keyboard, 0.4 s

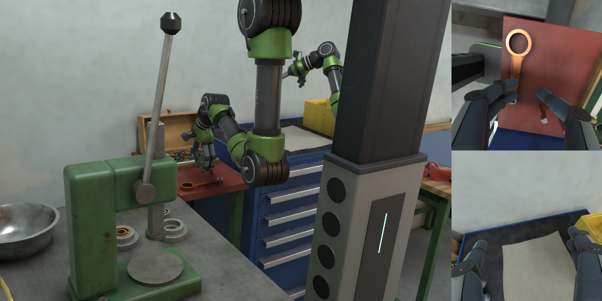R 273 296 1777, -31 64 70, 91 0 40, 126, tips 0 -75 146, 12 74 147, -12 74 147. L -52 525 1354, 3 100 -4, -58 5 81, 29, tips 0 24 145, 12 -23 147, -12 -23 147. Base. Camera 1489, 2 33 95, 100 -6 0

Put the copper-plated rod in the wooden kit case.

L> d4 f21 s13 e1 x1
